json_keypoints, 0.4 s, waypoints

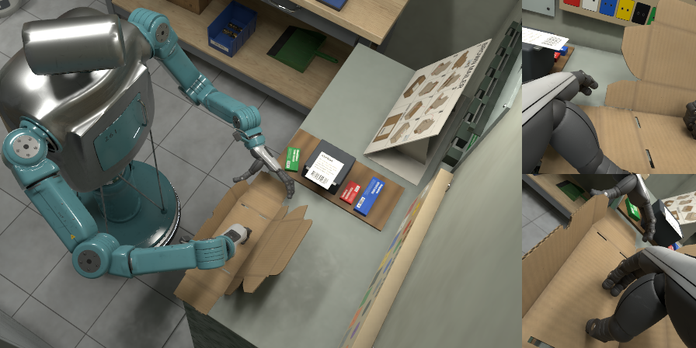R 588 -87 868, 3 -1 -100, 12 99 0, 46, tips 15 16 124, 21 78 126, 4 78 125. L 568 98 877, 22 -79 -57, -97 -26 0, 96, tips 16 37 106, 21 -129 106, 4 -131 108. Base. Camera 815 -506 2209, -19 43 -88, 85 52 8
{"right": {"points": [584.1, -86.1, 987.8, 583.7, -119.6, 867.9, 591.8, -53.8, 867.8], "thumb": [14.9, 16.3, 124.3], "index": [21.1, 77.5, 125.6], "middle": [3.9, 77.7, 125.1]}, "left": {"points": [542.3, 193.0, 945.2, 512.2, 82.8, 876.5, 624.2, 113.2, 876.8], "thumb": [15.6, 36.6, 105.9], "index": [21.0, -129.4, 106.4], "middle": [4.0, -130.7, 108.0]}, "base": [0.0, 0.0, 0.000]}

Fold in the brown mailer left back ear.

{"right": {"points": [582.2, -86.6, 972.4, 581.4, -118.0, 853.7, 587.3, -67.0, 851.3], "thumb": [14.8, 16.6, 124.2], "index": [22.3, 68.8, 125.2], "middle": [3.9, 77.2, 125.4]}, "left": {"points": [579.6, 182.6, 944.2, 538.7, 76.0, 875.3, 653.1, 95.2, 875.4], "thumb": [15.4, 35.9, 106.8], "middle": [3.9, -130.6, 108.1]}}
